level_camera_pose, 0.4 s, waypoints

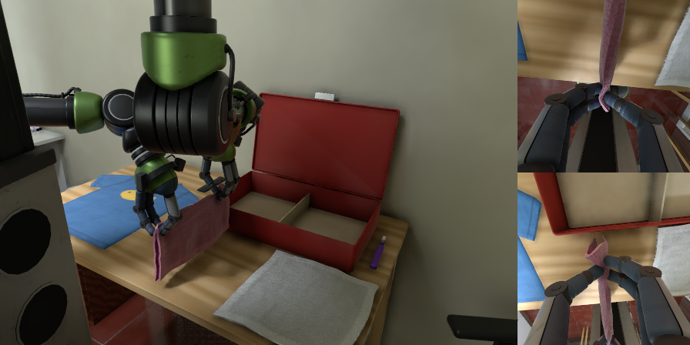R -89 389 798, 2 100 -1, 86 -3 -50, 0, tips 0 -7 142, 12 8 144, -12 8 145. L -192 389 630, -2 100 1, 86 3 -50, 1, tips 0 8 143, 12 -10 145, -12 -9 145. Base. Camera 527, 1 39 92, 100 -2 0
R478597449502600499586497450000t500500500i500500500m500500500 L452597407498600501586503450001t500500500i500500500m500500500 B500500500

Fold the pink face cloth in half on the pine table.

Rt500517491i500486494m500485493 L452597407498600501586503450000t500482491i500515493m500514494
